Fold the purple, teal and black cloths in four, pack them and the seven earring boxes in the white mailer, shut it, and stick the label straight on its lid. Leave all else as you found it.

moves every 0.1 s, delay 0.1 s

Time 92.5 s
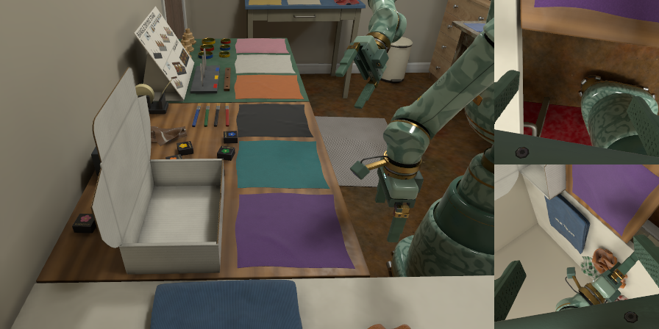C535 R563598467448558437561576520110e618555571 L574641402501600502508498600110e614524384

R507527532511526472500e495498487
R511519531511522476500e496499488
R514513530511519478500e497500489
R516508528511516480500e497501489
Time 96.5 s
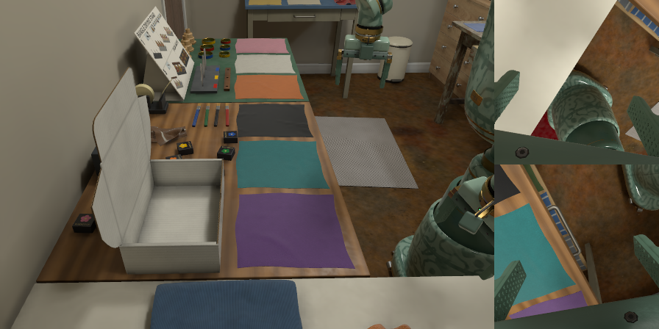C535 R580607501500600500598500479110e616551566 L598629371495597525467474591110e652521354

L525503505509505501500e519528489
L522505511509509501500e519537490
L519509517509513501500e516546492
L514511525509516502500e512554493
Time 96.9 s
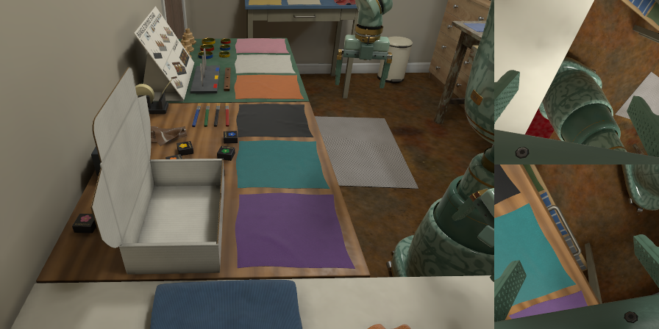C535 R580607501500600500598500479110e616551566 L605632373496592540476461589110e664529348

L509512534510518504500e511562498
L504511540510520505500e504568502
L498509546509522506500e495567507
L490506550508525507500e482565514
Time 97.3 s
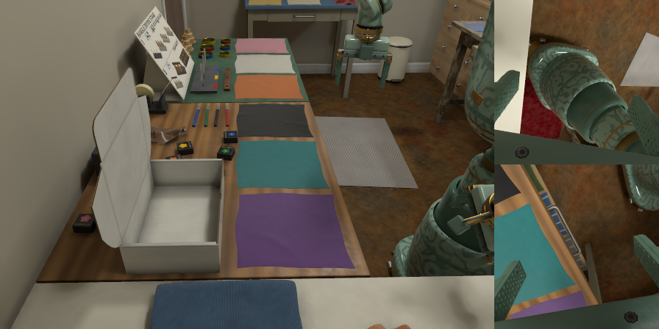C535 R580607501500600500598500479110e616551566 L607637388504585552503448585110e667545347

L486503552506527508500e471558519
L484498551505528509500e463549524
L483494550503529510500e457540527
L482491548501530511500e452530530
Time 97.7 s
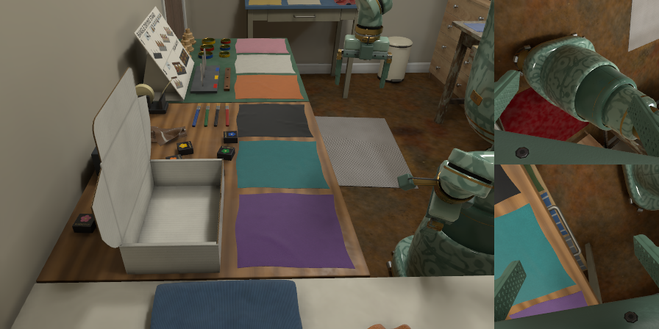C535 R580607501500600500598500479110e616551566 L600638411516582555544444570110e659564352

L481488544499530512500e449521533
L479484541497530513500e448513535
L478481537496528513500e448506536
L478479532494527513500e451499536
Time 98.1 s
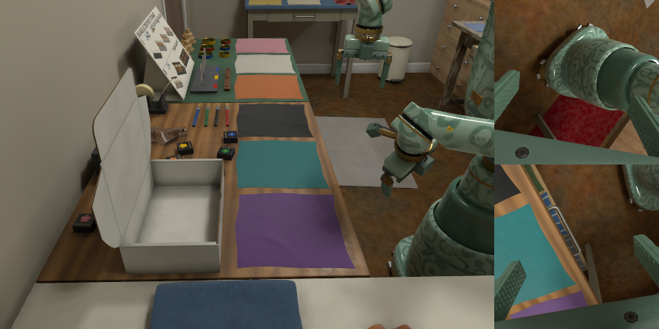C535 R580607501500600500598500479110e616551566 L591632430524587543580457543110e642571362

L479477527492526513500e454493537
L479476524492524513500e458489536
R502500500 L481477520492521513500e463487534
L482478517491519512500e467485533
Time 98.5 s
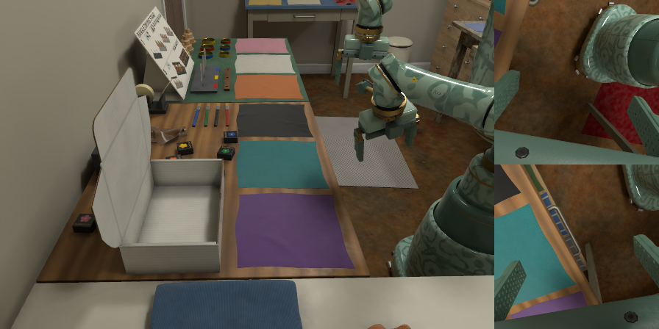C535 R580607501500600500598500479110e616551566 L581622442519595524597478512110e626567374

L484478514491517511500e471485531
L486479511491515510500e475486530
L488482509492512508500e480488527
L490485507494509507500e484490523
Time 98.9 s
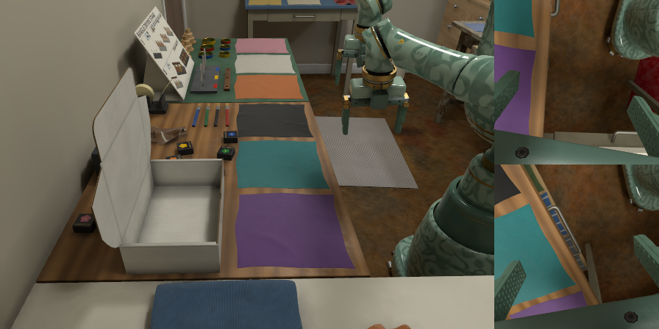C535 R580607501500600500598500479110e615551566 L573612448507599507599494489110e616559382

L494488505495507505500
L497491504497505504500
L498495502
L500499500499501501500
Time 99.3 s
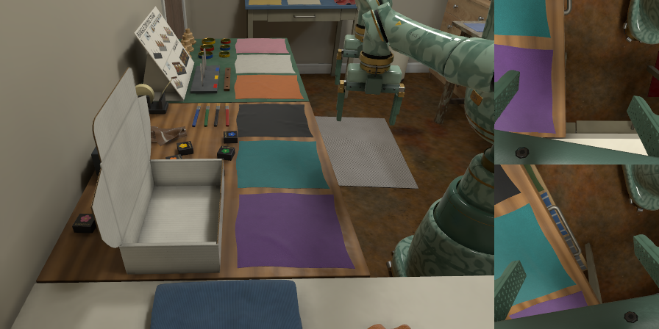C535 R580607501500600500598500479110e616551566 L570607450500600500598500480110e612554387

L502500500
hold
hold
hold
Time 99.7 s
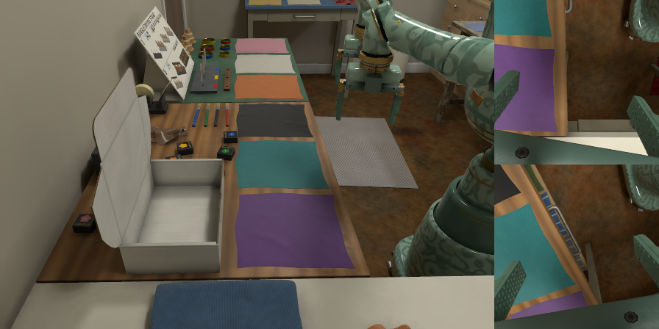C535 R580607501500600500598500479110e616551566 L570607450500600500598500479110e612554387

hold
L503500500
hold
hold
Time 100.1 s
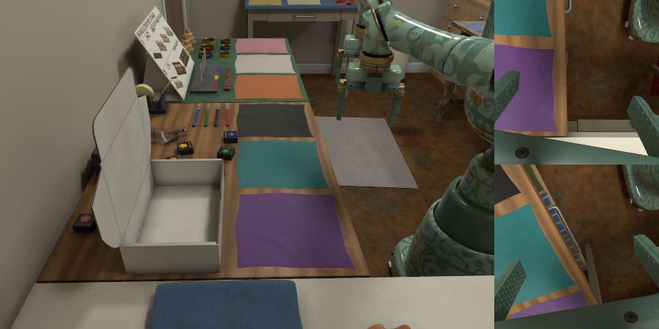C535 R580607501500600500598500479110e616551566 L570607450500600500598500479110e612554387

hold
hold
L502500500 B502501501
B504502502
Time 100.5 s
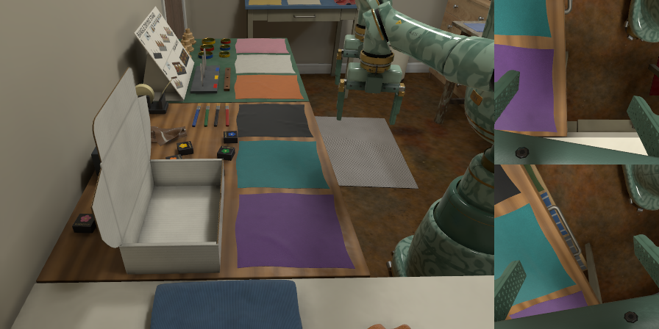C535 R580607501500600500598500479110e616551566 L570607450500600500598500479110e612554387

B505503502
B507504503
B509505504
B510506505
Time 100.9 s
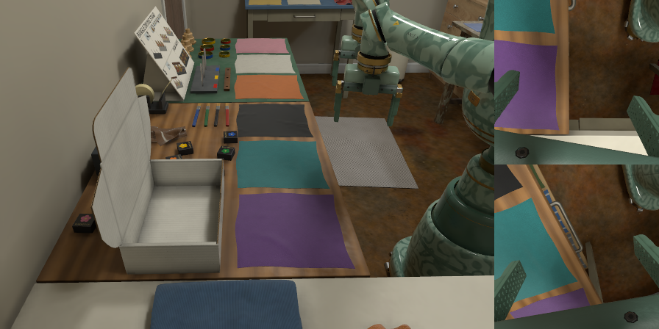C535 R578607499500600500598500480110e613551565 L568607448500600500598500480110e610554386

B512506505
B514507506
B515508506
B515509507
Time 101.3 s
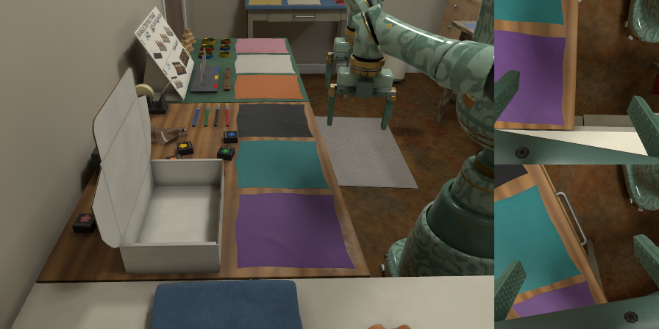C535 R571607494500600500598500482110e606551561 L563607443500600500598500482110e606554382

B517509508
B518510508
B520511508
B521511509
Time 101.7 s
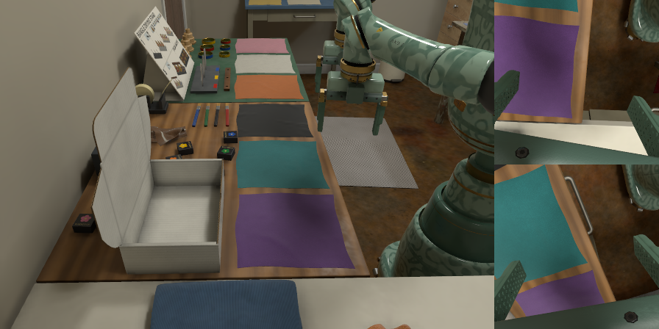C535 R563607487500600500599500484110e596551555 L556607436500600500599500484110e601554376

B521511509
B521512510
B521512510
B521513510
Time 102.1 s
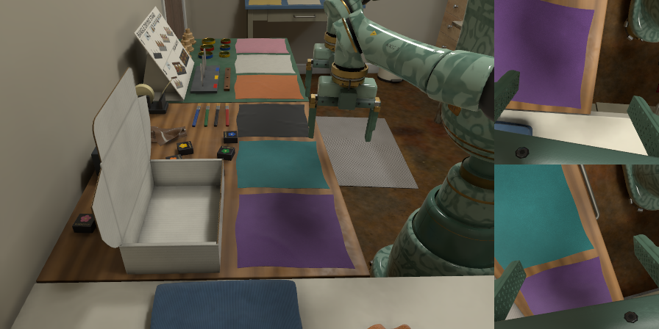C535 R556606479499600500599501487110e584552547 L550606428499600500599501487110e593554370

B523513510
L495503500 B524513510
B523512510
B523512510
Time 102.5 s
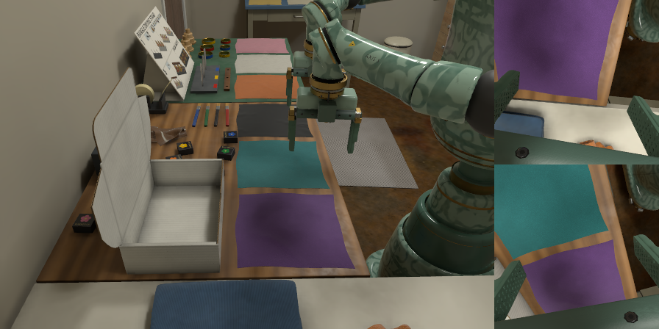C535 R542608469501600500600499490110e572553538 L538608418500600500599500490110e586555364

B523512510
B522512510
B521512509
B520512509
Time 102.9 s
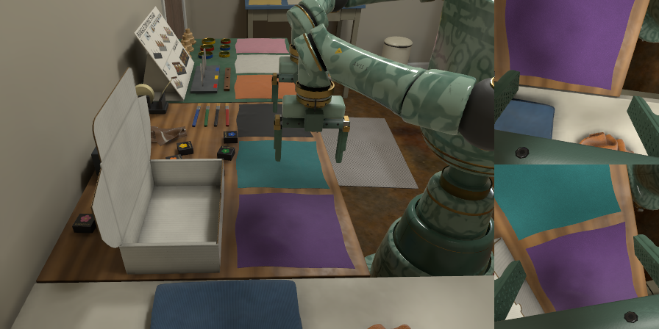C535 R533608460500600500600500493110e560553529 L530608409500600500600500493110e579555356

B519511509
B519510508
B518510508
B517509508
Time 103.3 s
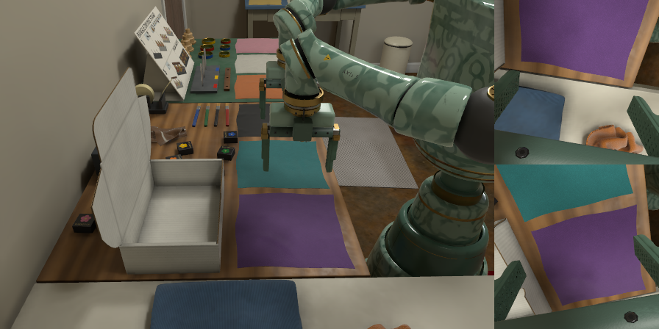C535 R526607453500600500600500495110e550553521 L524607401500600500600500495110e574555349

B516508507
B514508506
B512507505
B511506505
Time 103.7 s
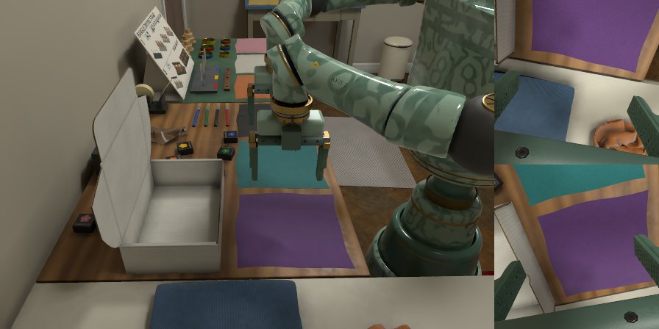C535 R518608445500600500600500498110e542553515 L518608394500600500600500498110e569555343

B510505504
B508504503
B506504503
B504503502
